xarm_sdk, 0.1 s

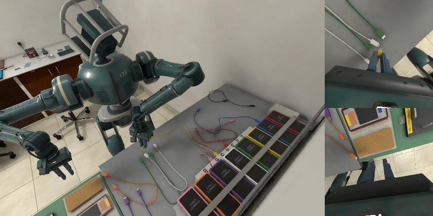R 332 -329 119, 17 3 -99, 14 -99 -1, 23. L 319 29 61, 6 -8 -100, -80 -61 0, 11. Base. Camera 852 -43 766, -70 27 -66, 44 89 -10
right.set_servo_cartesian([332.3, -328.7, 118.8, -179.3, -9.9, 7.7])
right.set_gripper_position(179)
left.set_servo_cartesian([319.2, 28.6, 61.0, -179.8, -5.7, -52.8])
left.set_gripper_position(87)
base.move(0.0, 0.0, 0.0)

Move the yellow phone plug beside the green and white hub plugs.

right.set_servo_cartesian([332.2, -328.8, 118.7, -179.3, -9.9, 7.7])
left.set_servo_cartesian([290.6, 0.6, 45.5, -179.7, -6.0, -58.8])
left.set_gripper_position(47)
base.move(-0.1, 0.1, 0.0)
